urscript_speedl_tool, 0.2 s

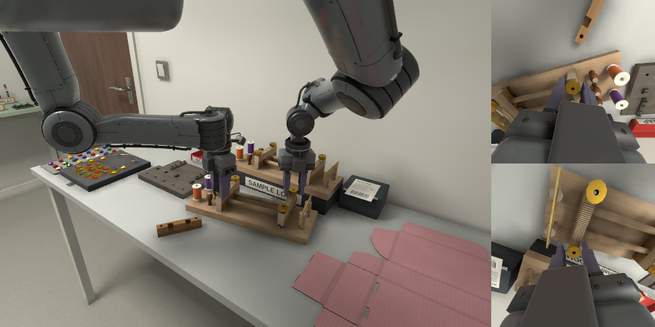R 143 412 711, 0 100 0, -100 0 -4, 33. L -71 412 704, 0 100 0, -62 0 78, 33. Base. Camera 503, 0 42 91, 100 -1 0

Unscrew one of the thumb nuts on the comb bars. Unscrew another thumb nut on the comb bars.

speedl(in_tool([0.000, 0.000, 0.000, 0.00, 0.00, 1.45]), a=5) # right
rq_move(165) # right
speedl(in_tool([0.000, 0.000, 0.000, 0.00, 0.00, 1.43]), a=5) # left
rq_move(167) # left
set_base([0.000, 0.000, 0.00])
